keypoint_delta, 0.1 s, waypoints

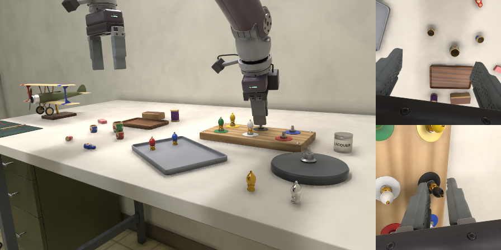R 169 135 690, 19 90 39, 33 -43 84, 25. L -197 -1 738, 0 100 0, -71 0 71, 94. Camera 188, -1 21 98, 100 4 0

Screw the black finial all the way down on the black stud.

R499500501521497494481503501 L500500500500500500500500500
